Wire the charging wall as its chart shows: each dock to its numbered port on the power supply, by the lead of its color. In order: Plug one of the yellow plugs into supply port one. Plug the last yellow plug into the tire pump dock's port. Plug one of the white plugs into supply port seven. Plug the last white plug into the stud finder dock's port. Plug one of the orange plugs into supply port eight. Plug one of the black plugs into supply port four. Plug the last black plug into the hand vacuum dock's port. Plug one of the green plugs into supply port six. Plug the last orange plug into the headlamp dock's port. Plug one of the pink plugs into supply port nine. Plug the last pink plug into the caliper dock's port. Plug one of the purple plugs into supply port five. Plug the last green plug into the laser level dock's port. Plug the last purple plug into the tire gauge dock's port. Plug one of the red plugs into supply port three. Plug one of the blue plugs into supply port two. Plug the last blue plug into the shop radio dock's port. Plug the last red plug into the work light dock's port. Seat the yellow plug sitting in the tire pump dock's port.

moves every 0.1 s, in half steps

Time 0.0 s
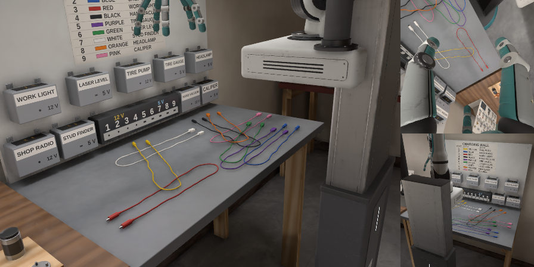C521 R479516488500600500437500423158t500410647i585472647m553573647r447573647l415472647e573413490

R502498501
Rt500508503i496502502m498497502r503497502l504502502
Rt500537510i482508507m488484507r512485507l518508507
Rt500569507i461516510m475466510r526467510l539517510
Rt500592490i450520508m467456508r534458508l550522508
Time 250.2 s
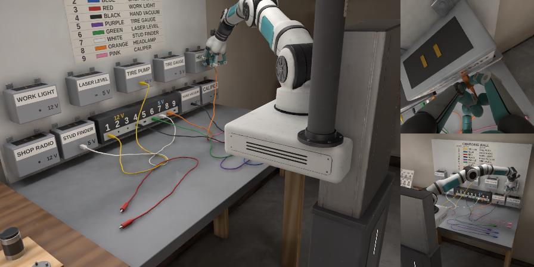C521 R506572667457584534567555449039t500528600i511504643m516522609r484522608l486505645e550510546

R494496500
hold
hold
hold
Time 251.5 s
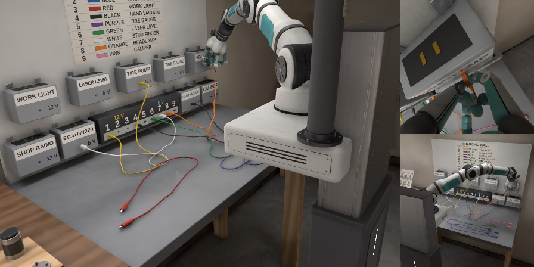C521 R506572666457584534567555450039t500528599i511501644m516522609r484522608l486502646e550508545

hold
Ri506498500l494498500
Ri505497500l494496500
Ri506495501l497495501
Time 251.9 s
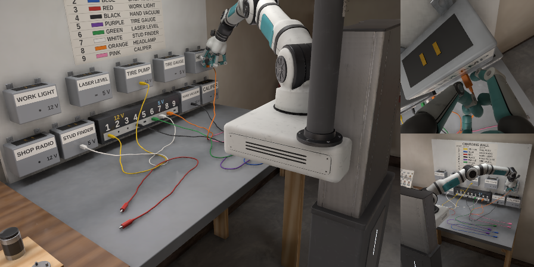C521 R506572667457583534567555450039t500528599i518499644m516522609r484522608l480500645e550508545

Ri504495502l499495501
Ri502496502l501496501
Ri500498502
hold
hold
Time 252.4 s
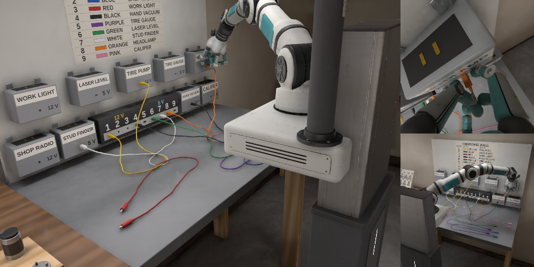C521 R506572667457583534567555450039t500528599i522493647m516522609r484522608l478494646e550508545

R510480489
R525462477
R544452462
R557458449499500502500
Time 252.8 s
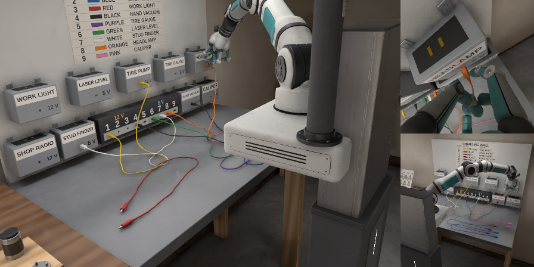C521 R510567664457583535566555450039t500528599i522493647m516522609r484522608l478494646e553498540

R565470444501506511500
R566482446503514518500
R558494454502522520500
R544504464504526520500
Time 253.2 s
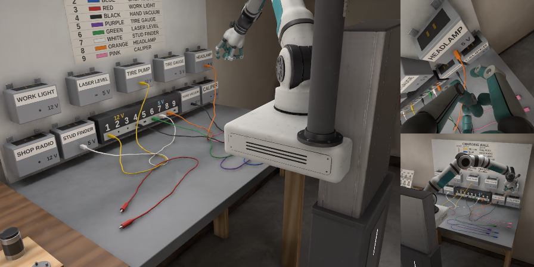C521 R525562652452577541554563444039t500528599i522493647m516522609r484522608l478494646e560482529

R536508468504528518500
R537508470503530516500
R535506470504532514500
R535508470504534512500
